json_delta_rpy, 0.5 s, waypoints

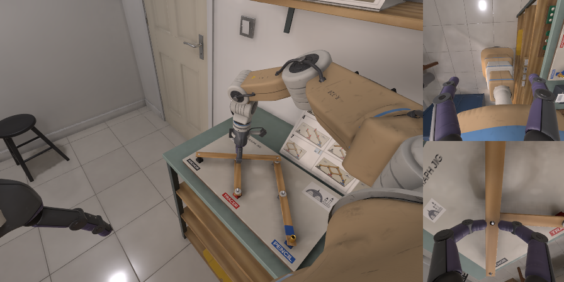R 439 -491 54, 0 0 -100, -72 69 0, 18, tips 0 -19 130, 0 15 131. L 283 48 350, -1 0 -100, 0 -100 0, 126, tips 0 75 146, 0 -74 147. Base. Head -40 42. Camera 82 -57 641, 57 -48 -67, -64 -77 0

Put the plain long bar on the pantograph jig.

{"right": {"position": {"x": -0.9, "y": 0.0, "z": -5.6}, "grip": 0.02, "thumb": {"thumb_x": 0.0, "thumb_y": 4.1, "thumb_z": -2.1}, "index": {"index_x": 0.0, "index_y": -6.9, "index_z": -3.2}}, "left": {"position": {"x": 0.1, "y": 0.0, "z": -0.1}}, "head": {"pan": 0.1, "tilt": 0.0}}
